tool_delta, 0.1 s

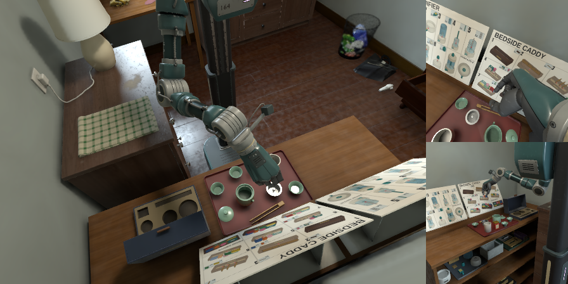R 111 644 326, 33 94 13, 44 -3 -90, 10, tips 15 28 123, 16 64 124, 6 44 74, -10 40 65, -21 39 59. Base. Camera 902, -9 81 58, 99 11 0

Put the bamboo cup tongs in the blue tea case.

R486519535503499498492t501509498i501493498m500500498r500500499l500500499 B500500500
